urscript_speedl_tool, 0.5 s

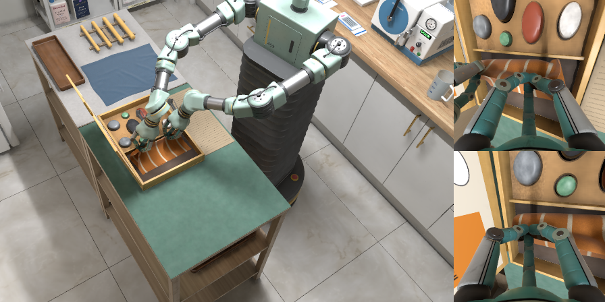R -230 1522 1103, -32 94 -14, 94 33 6, 1, tips 0 -10 144, 7 3 144, -8 3 144. L -119 1522 1178, -42 90 -5, 38 22 90, 0, tips 0 6 148, 6 -3 148, -8 -7 149. Base. Camera 1604, 7 81 59, 100 -9 0

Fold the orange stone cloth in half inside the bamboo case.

speedl(in_tool([-0.049, -0.014, -0.100, -0.07, -0.11, 0.03]), a=5) # right
rq_move(255) # right
set_thumb([0.000, 0.000, 0.000]) # right
set_index([0.000, 0.000, 0.000]) # right
set_middle([0.000, 0.000, 0.000]) # right
speedl(in_tool([0.003, -0.045, -0.104, 0.01, -0.03, 0.01]), a=5) # left
rq_move(223) # left
set_thumb([0.000, 0.000, 0.000]) # left
set_index([0.000, 0.000, 0.000]) # left
set_middle([0.000, 0.000, 0.000]) # left
set_base([0.000, 0.000, 0.000])
